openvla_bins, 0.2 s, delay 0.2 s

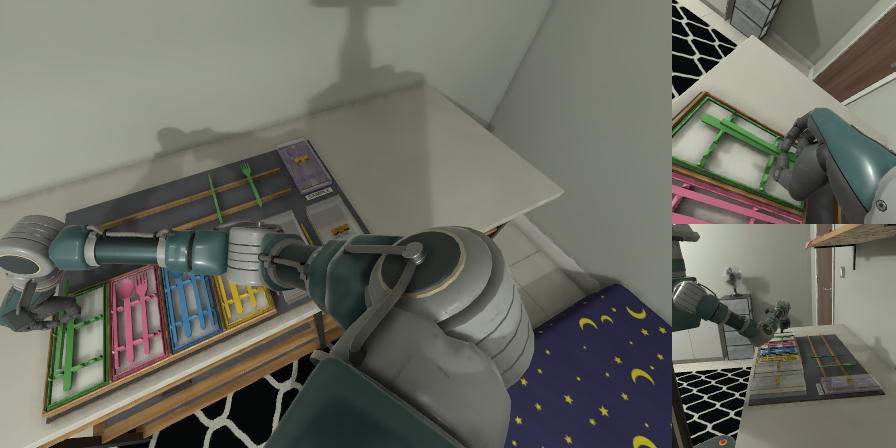R -531 191 538, 4 58 81, -93 32 -19, 0, tips 18 37 106, 19 54 108, 7 44 64, -10 42 57, -22 41 52. Base. Head -56 55. Camera 610, 0 -57 -82

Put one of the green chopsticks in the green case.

127 134 129 128 126 125 0 128 128 128 128 128 128 128 128 128 128 128 128 128 128 128 128 128 128 128 128
